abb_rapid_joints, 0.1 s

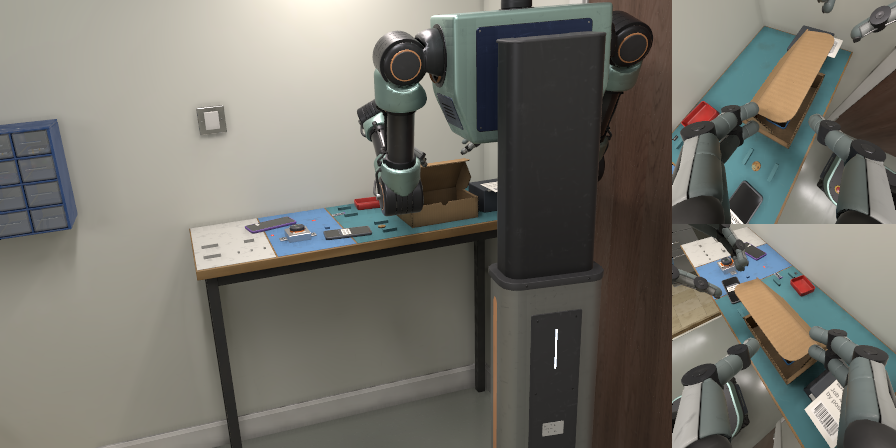R joints 17 -3 104 39 -90 36, 571 -66 227, 39 67 -63, 89 -44 7, 55, tips 0 -37 145, 12 35 146, -12 36 146. L joints 10 -1 113 32 -89 41, 549 105 209, 47 -55 -69, -82 -56 -10, 55, tips 0 37 146, 12 -35 146, -12 -36 146. Torso joints 837. Base. Camera -1233 528 639, 94 -10 -32, -13 -99 -8
T_ROB_R: MoveAbsJ [17.1,-3.0,104.1,39.3,-90.2,36.0], vmax, fine, tool0;
T_ROB_R: g_MoveTo 55.0;
T_ROB_R: Set_thumb [0.0,-36.6,145.4];
T_ROB_R: Set_index [11.5,35.4,146.1];
T_ROB_R: Set_middle [-11.5,35.6,146.5];
T_ROB_L: MoveAbsJ [10.2,-1.0,112.6,32.5,-89.2,41.3], vmax, fine, tool0;
T_ROB_L: g_MoveTo 55.3;
T_ROB_L: Set_thumb [0.0,36.8,145.7];
T_ROB_L: Set_index [11.5,-35.3,146.4];
T_ROB_L: Set_middle [-11.5,-36.0,146.5];
Set_torso [837.1];
Set_base [0.0,0.0,0.0];

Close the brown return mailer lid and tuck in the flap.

T_ROB_R: MoveAbsJ [26.2,-5.6,93.2,34.6,-96.6,25.6], vmax, fine, tool0;
T_ROB_R: g_MoveTo 54.9;
T_ROB_R: Set_thumb [0.0,-36.5,145.4];
T_ROB_R: Set_index [11.5,35.6,146.0];
T_ROB_R: Set_middle [-11.5,35.9,146.5];
T_ROB_L: MoveAbsJ [22.2,-4.2,100.2,28.4,-97.1,31.7], vmax, fine, tool0;
T_ROB_L: g_MoveTo 55.5;
T_ROB_L: Set_thumb [0.0,37.0,145.7];
T_ROB_L: Set_index [11.5,-35.5,146.4];
T_ROB_L: Set_middle [-11.5,-36.0,147.1];
Set_base [0.0,0.1,0.0];
